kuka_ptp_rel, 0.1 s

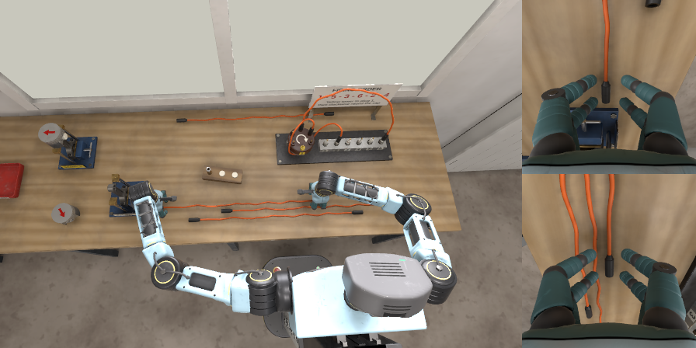R joints 55 19 -75 99 57 -96 73, 406 -13 56, 0 0 -100, 100 0 0, 32, tips 19 -24 131, 19 24 131, -19 24 131, -19 -24 131. L joints 29 75 -35 62 81 -79 -19, 407 620 56, 0 0 -100, -100 0 0, 31, tips 19 24 131, 19 -24 131, -19 -24 131, -19 24 131. Torso joints 769. Base. Camera 114 255 1306, 31 -4 -95, -6 -100 2

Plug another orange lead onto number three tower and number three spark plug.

R: PTP_REL {A1 -0.06, A2 -0.13, A3 -0.08, A4 -0.30, A5 -0.11, A6 0.17, A7 -0.10}
R: GRIP(30.1)
R: SET_thumb({thumb_x 0.0, thumb_y 2.8, thumb_z 0.0})
R: SET_index({index_x 0.0, index_y -2.0, index_z 0.0})
R: SET_middle({middle_x 0.0, middle_y -2.0, middle_z 0.0})
R: SET_ring({ring_x 0.0, ring_y 2.5, ring_z 0.0})
L: PTP_REL {A1 0.18, A2 -0.28, A3 -0.07, A4 -0.23, A5 -0.20, A6 -0.04, A7 -0.28}
L: GRIP(30.2)
L: SET_thumb({thumb_x 0.0, thumb_y -1.5, thumb_z 0.0})
L: SET_index({index_x 0.0, index_y 1.5, index_z 0.0})
L: SET_middle({middle_x 0.0, middle_y 2.0, middle_z 0.0})
L: SET_ring({ring_x 0.0, ring_y -1.5, ring_z 0.0})
